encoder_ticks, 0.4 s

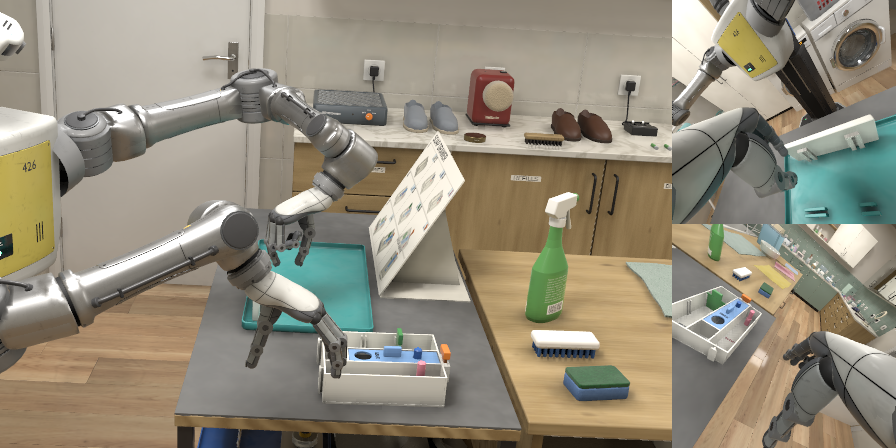R joints 73 43 -48 85 -118 75 -150, 711 -62 134, 1 1 -100, 93 37 2, 104, tips 9 -10 133, 25 112 135, 7 113 135, -11 113 131. L joints 81 80 -73 105 140 -89 -97, 507 317 121, 0 -7 -100, 73 68 -4, 15, tips 15 -28 134, 16 -72 136, 7 -48 81, -11 -44 71. Torso joints 645. Base. Camera 1211 -1119 760, -37 87 -33, 91 41 6
2884,2534,1497,3012,704,2898,347,104,9,-10,133,25,112,135,7,113,135,-11,113,131,2966,2956,1213,3242,3642,1040,945,15,15,-28,134,16,-72,136,7,-48,81,-11,-44,71,645,0,0,2048

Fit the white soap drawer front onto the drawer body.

2884,2533,1497,3011,704,2898,346,104,9,-10,133,25,112,135,7,113,135,-11,113,131,2955,2993,1206,3347,3631,965,855,15,14,-28,134,16,-73,136,6,-47,81,-11,-44,72,644,0,0,2048
